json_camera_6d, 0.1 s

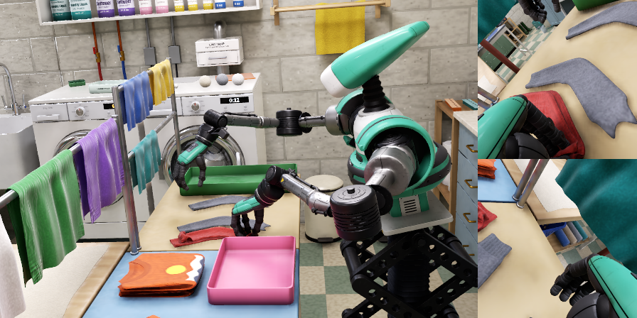R -147 82 1777, 7 96 28, -90 19 -40, 33, tips 15 23 124, 21 71 125, 4 71 125, -12 72 122, -27 74 109. L 29 211 1572, 0 94 33, 85 17 -49, 3, tips 14 -32 125, 21 -50 126, 4 -51 126, -13 -52 122, -28 -53 110. Base. Camera 675, -8 -95 -29
{"right": {"position": [-0.147, 0.082, 1.777], "rotation": [0.434, 0.223, -0.873, -0.898, 0.187, -0.398], "gripper": 0.033, "thumb": [0.015, 0.023, 0.124], "index": [0.021, 0.071, 0.125], "middle": [0.004, 0.071, 0.125], "ring": [-0.012, 0.072, 0.122], "little": [-0.027, 0.074, 0.109]}, "left": {"position": [0.029, 0.211, 1.572], "rotation": [0.522, -0.287, 0.803, 0.853, 0.171, -0.493], "gripper": 0.003, "thumb": [0.014, -0.032, 0.125], "index": [0.021, -0.050, 0.126], "middle": [0.004, -0.051, 0.126], "ring": [-0.013, -0.052, 0.122], "little": [-0.028, -0.053, 0.110]}, "base": [0.000, 0.000, 0.000]}

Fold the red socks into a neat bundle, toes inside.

{"right": {"position": [-0.145, 0.079, 1.798], "rotation": [0.433, 0.223, -0.873, -0.898, 0.190, -0.397], "gripper": 0.033, "thumb": [0.015, 0.023, 0.124], "index": [0.021, 0.070, 0.125], "middle": [0.004, 0.072, 0.125], "ring": [-0.012, 0.072, 0.122], "little": [-0.027, 0.074, 0.109]}, "left": {"position": [0.028, 0.211, 1.572], "rotation": [0.522, -0.287, 0.803, 0.853, 0.171, -0.493], "gripper": 0.001, "thumb": [0.015, -0.040, 0.124], "index": [0.021, -0.047, 0.125], "middle": [0.004, -0.047, 0.125], "ring": [-0.013, -0.048, 0.122], "little": [-0.028, -0.049, 0.109]}, "base": [0.000, 0.000, 0.000]}
